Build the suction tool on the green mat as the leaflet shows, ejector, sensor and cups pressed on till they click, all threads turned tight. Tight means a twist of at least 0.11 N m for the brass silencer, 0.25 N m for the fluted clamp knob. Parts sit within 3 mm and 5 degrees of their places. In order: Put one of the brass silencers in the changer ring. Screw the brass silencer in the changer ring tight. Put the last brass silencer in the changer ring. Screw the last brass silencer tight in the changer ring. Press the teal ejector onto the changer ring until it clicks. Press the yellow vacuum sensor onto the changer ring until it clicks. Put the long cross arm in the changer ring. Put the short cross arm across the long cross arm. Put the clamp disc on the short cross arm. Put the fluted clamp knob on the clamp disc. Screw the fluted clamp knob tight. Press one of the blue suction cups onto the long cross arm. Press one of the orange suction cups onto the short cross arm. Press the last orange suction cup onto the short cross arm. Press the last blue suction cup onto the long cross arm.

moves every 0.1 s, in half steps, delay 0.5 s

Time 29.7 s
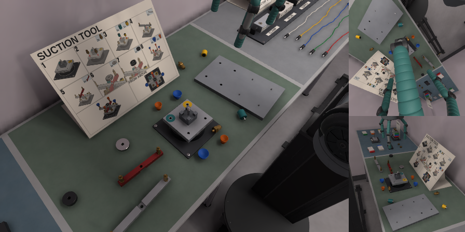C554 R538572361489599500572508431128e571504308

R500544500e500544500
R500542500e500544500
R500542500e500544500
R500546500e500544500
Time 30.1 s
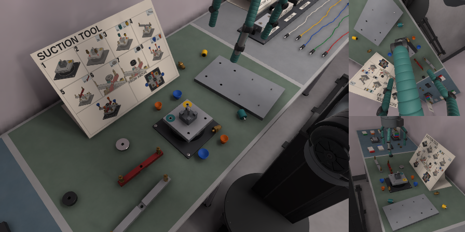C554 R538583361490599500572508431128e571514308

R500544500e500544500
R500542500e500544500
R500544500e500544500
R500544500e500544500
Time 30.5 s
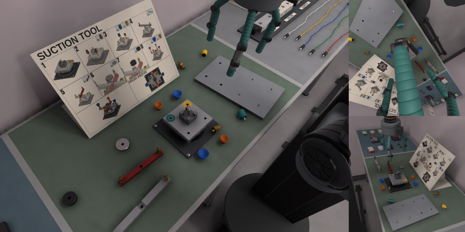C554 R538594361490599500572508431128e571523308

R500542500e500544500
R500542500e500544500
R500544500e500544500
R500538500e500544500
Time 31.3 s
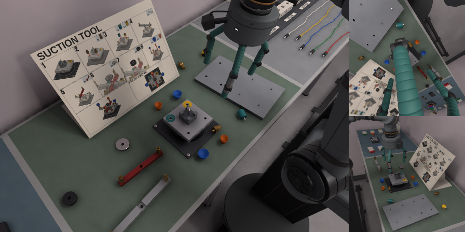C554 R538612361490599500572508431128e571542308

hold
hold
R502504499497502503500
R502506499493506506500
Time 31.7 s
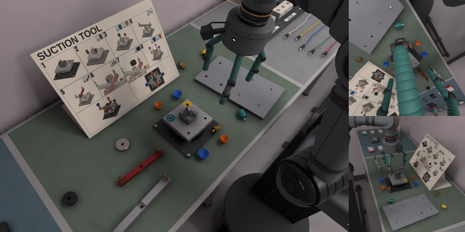C554 R538615361489599500572508431128e571548308

R506516500489512512500
R510528499482520518460
R515538500475524522460
R515544500472526525460
R515548500468528526460
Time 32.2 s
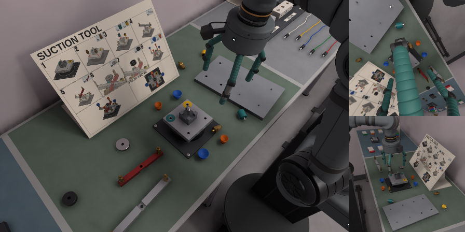C554 R539616361488599499571508430128e572548309

R516548498467528524460
R516548498464526521460
R516550498464524519460
R516550499462524519464
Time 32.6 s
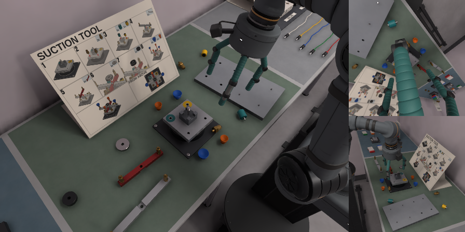C554 R541622361474596487559505419118e573548315

R516548498461522517500
R513548496463520515500
R512548497465518514500
R507546496472512510500
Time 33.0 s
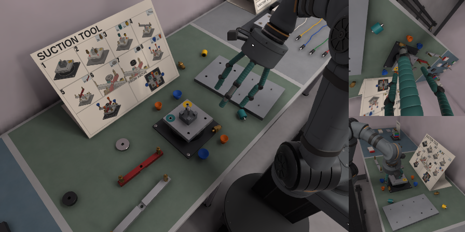C554 R544634360451582469540489409078e577552330

R503542495481508505500
R496532495
R496520495
hold
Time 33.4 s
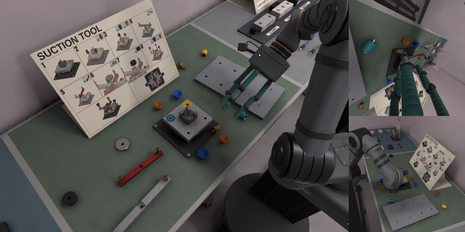C554 R547644360438566458530470409051e584560349

R500504500500500500500
hold
R500500500
hold
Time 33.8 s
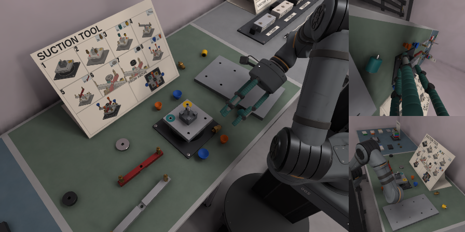C554 R547652359433557453527460412051e587566356

hold
hold
R495504497500500500480
R492510494
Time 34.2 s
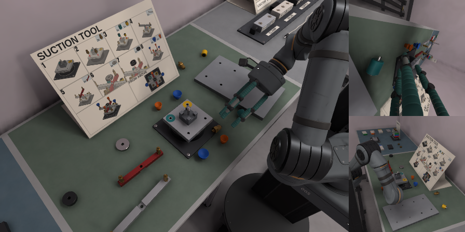C554 R547652359433557453527460412051e587566356

R484516488500498500500
R480518487502496499500
R482520487
R484518488500498500500
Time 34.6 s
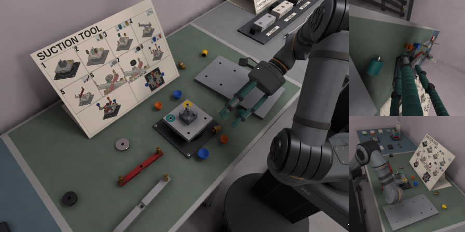C554 R546653359433557453527460412047e587566356

R490512493
R493508496
hold
R499502498
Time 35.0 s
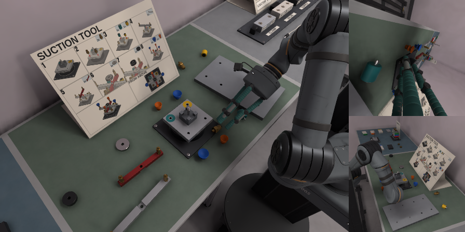C554 R543656356434558452529460413031e585568356

R499502498501500498469
hold
hold
hold
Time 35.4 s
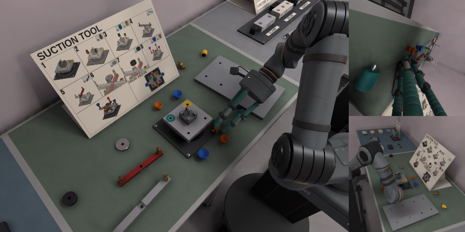C554 R541658355434557452529460413031e584569357

hold
hold
hold
hold
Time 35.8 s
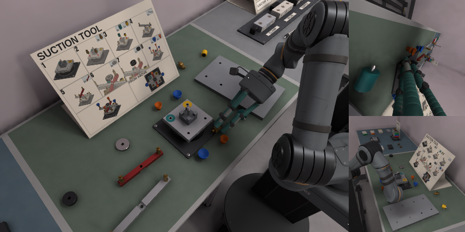C554 R541658355435558452529460413021e584569356

hold
hold
R500490500
R500476500501498502500
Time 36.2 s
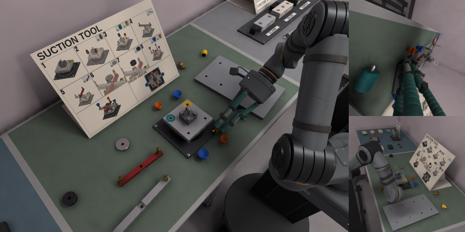C554 R541658355435558452529460413020e584569356

R500452500505496505500
R498430501512494507500
R496408501517492510500
R496396499522488512500
R494400500530484517500
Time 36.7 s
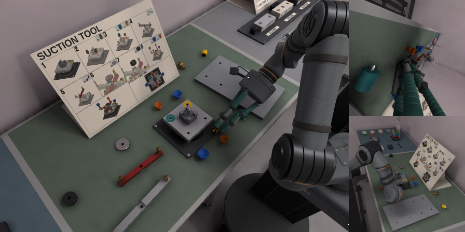C554 R541656355434558452529461413019e583567355

R494412500535480519500
R492436500546476522500
R490460503557470523500
R488482501567466523500
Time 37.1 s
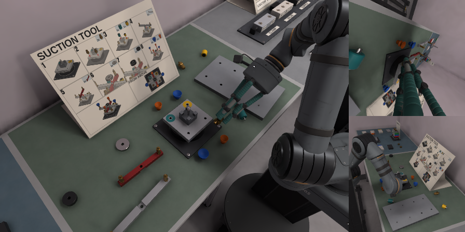C554 R541640355434560456534472410019e581557342

R488494503573462523500
R490500503576462518500
R490500503577462514500
R490500501578460511500
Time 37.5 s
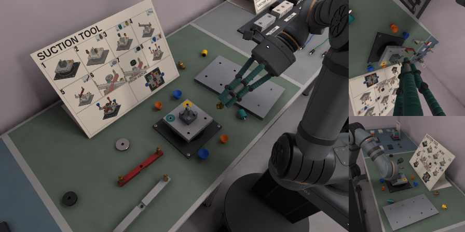C554 R539623355431564466553512416019e580551328

R490500501577458507500
R490500503577458501500
R490500503579458498500
R490510501576458495500
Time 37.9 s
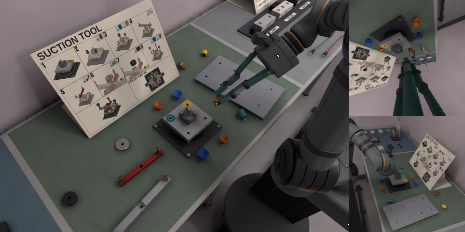C554 R537623355429568481566554448019e579548315

R492524500573460492500e497498453
R492546502566464490500e504498470
R492564502557470488500
R498566499541478490500
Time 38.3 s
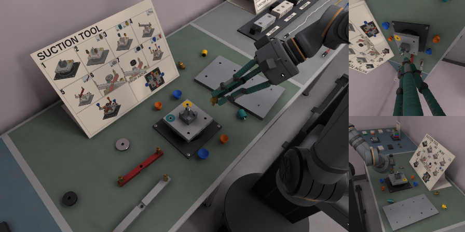C554 R535623356429570499570571508019e579547302

R502560499525486493500
R500542500511494495500
R500524500503498497500
hold
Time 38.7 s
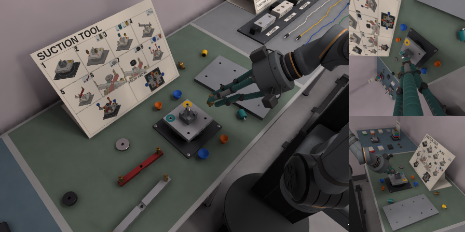C554 R532630356430570516563549560019e580547296

R502502499
hold
R500500500
hold
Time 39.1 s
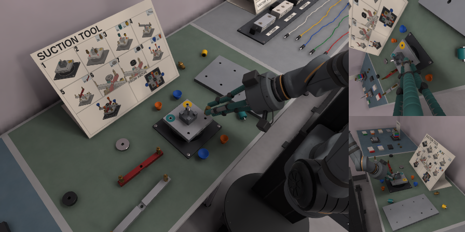C554 R532641357431569521559536573019e581547301

hold
R498502499
R496504499
R496508499e507504504
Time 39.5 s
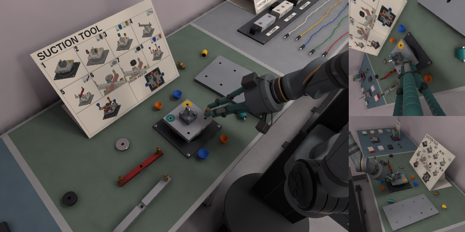C554 R532641356431569521559535573019e581547301

R496512499502500499500e510506506
R498512499e508504506
R499510498e505504505
R500508500
R500506500
hold
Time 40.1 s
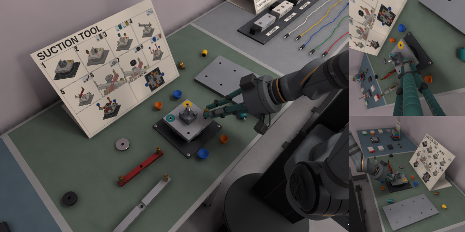C554 R531643356431569521558535573019e582548302

hold
R498502501
hold
hold
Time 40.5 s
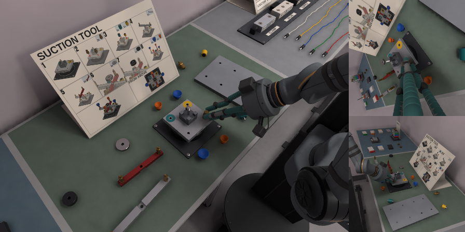C554 R531645356431569522559535573019e583548303

R498500501
R498500501500500500511
hold
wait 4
R498498501503496497500
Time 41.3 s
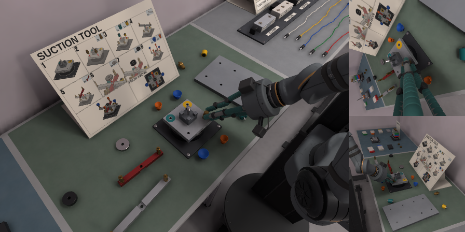C554 R531645356431569522559535573021e583548303

R498496501509488493500
R498494501518474482500
R499494502529458469500
R495496504535444461500
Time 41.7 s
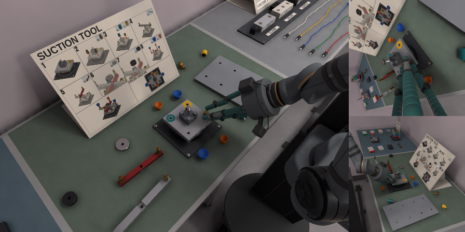C554 R531645356431569522559535573030e583548303

R494498502536436459500
R494498502534432459500
R494498502530430458500
R496498501526428459500
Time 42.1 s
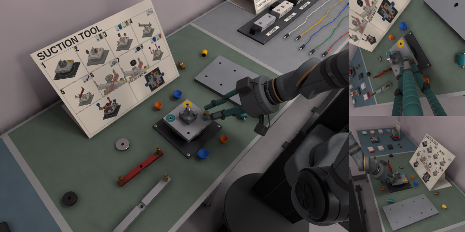C554 R530644356439577518543512590030e582548300

R497498503523424462500
R496498501517422464500
R496498501513420465500
R496500499509420464500
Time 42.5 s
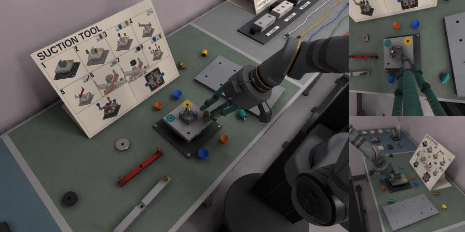C554 R530643356456589513499485599030e579548299

R495504497505420467500
R496508495500428471500
R498512492497440476493
R498510501498462486500
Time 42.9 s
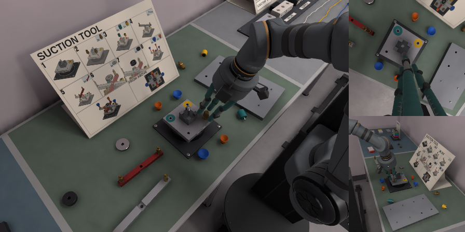C554 R529642357479598506435481573030e573549305

R500506500498484494500
R502504499499496498500
hold
hold
